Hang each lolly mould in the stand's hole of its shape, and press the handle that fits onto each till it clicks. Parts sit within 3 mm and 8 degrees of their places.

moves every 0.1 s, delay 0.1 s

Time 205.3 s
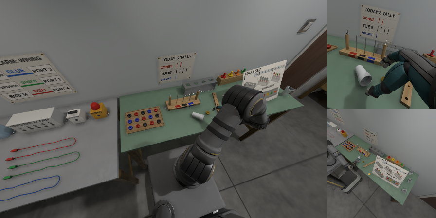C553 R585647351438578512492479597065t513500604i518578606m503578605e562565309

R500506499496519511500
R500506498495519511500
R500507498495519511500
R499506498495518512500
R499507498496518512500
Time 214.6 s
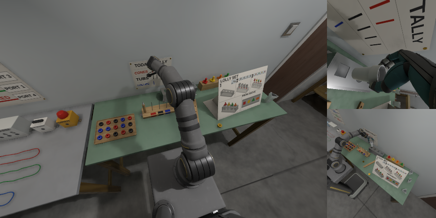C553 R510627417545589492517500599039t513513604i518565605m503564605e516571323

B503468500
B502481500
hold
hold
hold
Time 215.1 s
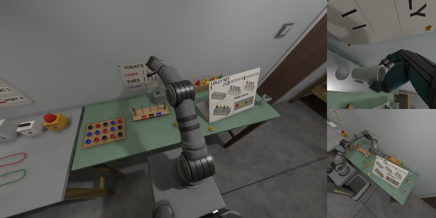C553 R509627417544589492517500599039t513513604i518565605m503564605e515571323

hold
hold
hold
R498510497500493500500
R495521494501487501500
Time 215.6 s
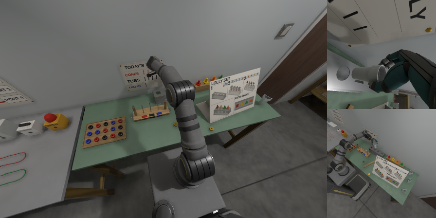C553 R510627417545589492517500599039t513513604i518565605m503564605e516571323

R494531492501484501500
R495536493501486501500
R497540495500491501500
R498541498
R500536499
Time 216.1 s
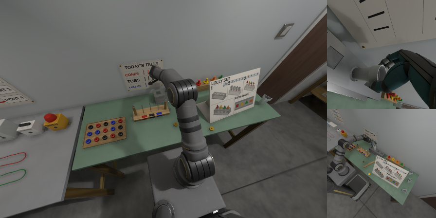C553 R508638415545589501500499600039t513513604i518565605m503564605e517568321

R500529500
R501521500m501495499
R501516500
R501510500
hold
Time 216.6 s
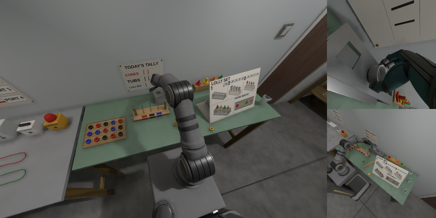C553 R508650415544590501499499600039t513513604i518565605m503564605e515571323

hold
hold
Rt500508499i499495499m500497499
R500500500t501500500i501500500m500499500
Rt500499500i500501500m500501500
Rt500499500i500502500m500502500
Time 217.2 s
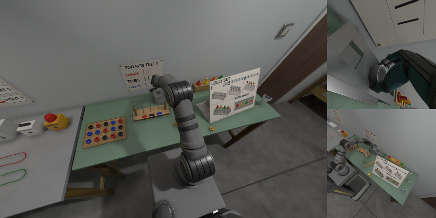C553 R508652415544590501499499600040t513512604i518565605m503565605e515572323

Rt500498500i500502500m500503500
Rt500497500i500503500m500503500
Rt500492500i500509500m500508500
Rt500493500i500510500
Ri500510500
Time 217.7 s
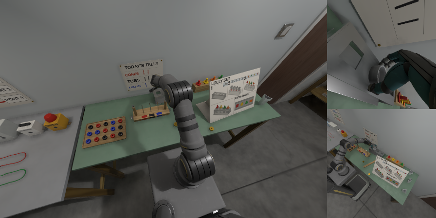C553 R508652415544590501499499600049t513508604i518570605m503570605e515572323

Ri500503500
Ri500499500
Ri500497500
hold
R500499500
R501492500
R501479500
R502464500499497504500
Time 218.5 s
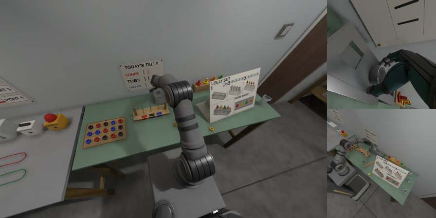C553 R508651415544590501499499600059t512503604i518575605m503575605e515572323

R502452500498493509500
R506448501497489513500
R510448503497487516500
R515453505496487517500
R521459508496487517500
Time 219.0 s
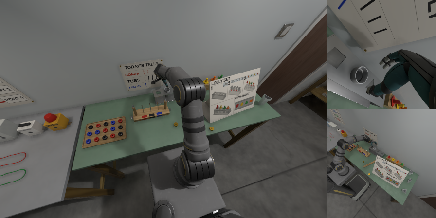C553 R509634415533594503489501599059t513503604i518575605m503575605e524564318

R528467511496486517500
R535475514497486517500
R538482516497487517500
R537489515497489515500
R530494512498492511500
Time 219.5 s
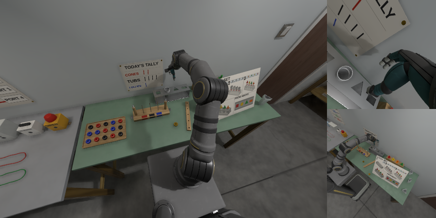C553 R519621419510600501469502595059t513503604i518575605m503575605e541564319

R518498507
hold
hold
hold
hold
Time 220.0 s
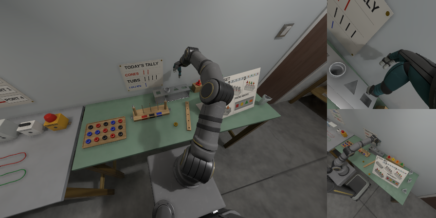C553 R526620422500600500463500593059t513503604i518575605m503575605e547569322

hold
hold
R500500500
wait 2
B500498500
B500493500
B499486500
B498478500
B498470500
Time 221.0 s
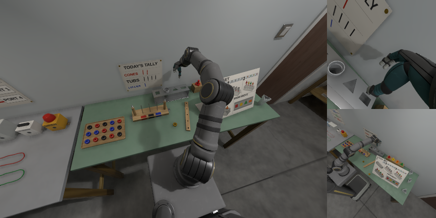C553 R526620422500600500463500593059t513503604i518575605m503575605e548569322

B498463500
B497457499
B497450499
B496444499
B496439500
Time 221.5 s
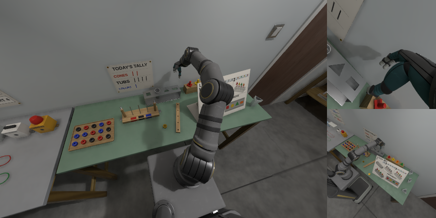C553 R526619422500600500463500593059t513503604i518575605m503575605e548569322

B496435500
B496431500
B495428499
B495426499
B495425499
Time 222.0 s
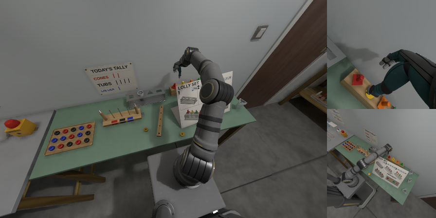C553 R526620422500600500463500593059t513503604i518575605m503575605e548569321

B495424499
B495424499
B495426500
B496428500
B496430499
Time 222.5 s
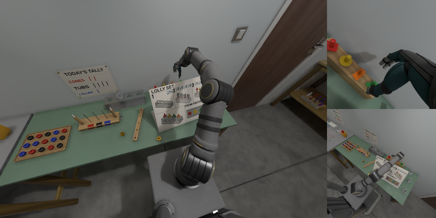C553 R526620422500600500463500593059t513503604i518575605m503575605e547569321

B496433499
B496438500
B496443500
B496449499
B497455499
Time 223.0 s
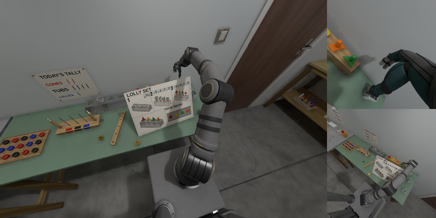C553 R526620422500600500463500593059t513503604i518575605m503575605e547569321

B498462500
B498468500
B498476500
B499484500
B500492500
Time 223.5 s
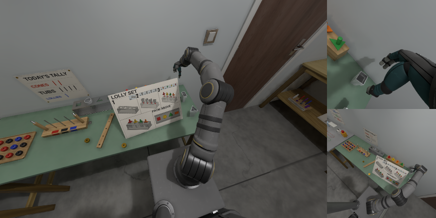C553 R525620422500600500463500593059t513503604i518575605m503575605e547569321

hold
hold
hold
hold
hold
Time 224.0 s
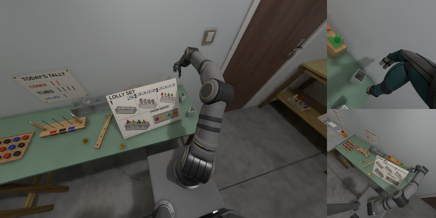C553 R526620422500600500463500593059t513503604i518575605m503575605e547569322

R500500500
Re501496500
R500501500e501492501
Re502487501
Re502483502
Re503481502
Re503480503
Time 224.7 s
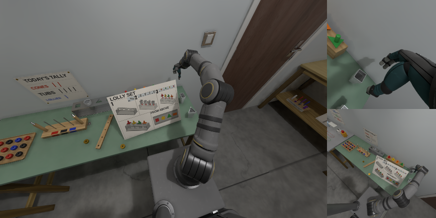C553 R526624422500600500463500593059t513503604i518575605m503575605e548570322

Re503481503
R500499500e502483503
Re502486503
hold
Re501493501
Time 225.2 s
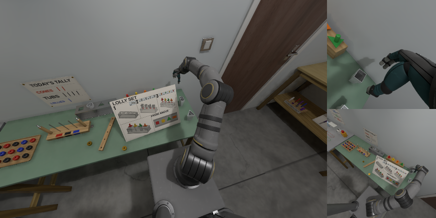C553 R526633422500600500463500593059t513503604i518575605m503575605e549571323

hold
hold
hold
hold
R488502500498499504500
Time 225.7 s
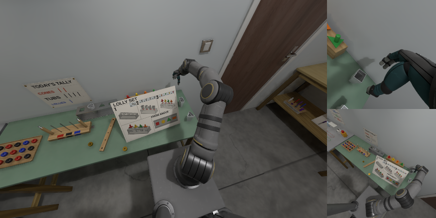C553 R526635422500600500463500593059t513503604i518575605m503575605e549572323

R474505500497499508500
R458509500495498513500
R449512500493497515500
R443514499492497517500
R442514499493497517500
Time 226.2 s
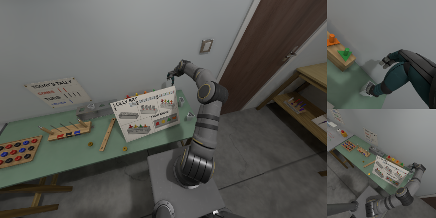C553 R514638422489599495461500592059t513503604i518575605m503575605e548576327

R450511499494497515500
R462509499495498512500
R478505500
R489502500499499504500
R497500500
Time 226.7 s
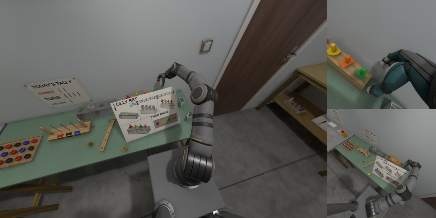C553 R494642421470594485457501590059t513503604i518575605m503575605e544584332

hold
hold
hold
B500496500
B501484500
B501467500
